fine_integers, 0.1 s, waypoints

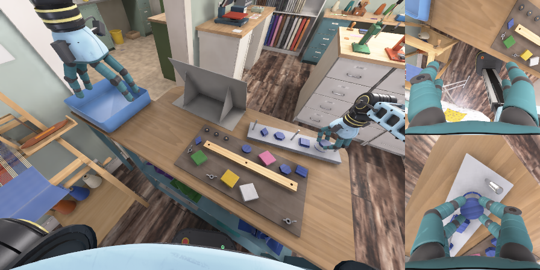R 547 -506 61, 0 0 -100, -96 -27 0, 20, tips 20 -18 129, 19 18 130, -19 19 130, -19 -21 130. L 414 283 363, 0 0 -100, 0 -100 0, 112, tips 19 66 131, 19 -66 131, -19 -66 131, -19 66 131. Base. Camera 129 7 574, 62 7 -78, 11 -99 0
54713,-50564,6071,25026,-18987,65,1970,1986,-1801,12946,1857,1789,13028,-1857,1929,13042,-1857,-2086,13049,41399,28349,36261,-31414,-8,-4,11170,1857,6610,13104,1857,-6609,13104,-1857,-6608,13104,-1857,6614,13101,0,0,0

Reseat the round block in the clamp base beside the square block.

54790,-50662,4156,25229,-19163,-799,433,1874,-650,12526,1857,-410,12029,-1857,-516,11943,-1857,353,11957,41413,28376,36284,-31418,-9,-19,11170,1857,6610,13104,1857,-6609,13104,-1857,-6608,13104,-1857,6614,13101,5,6,13
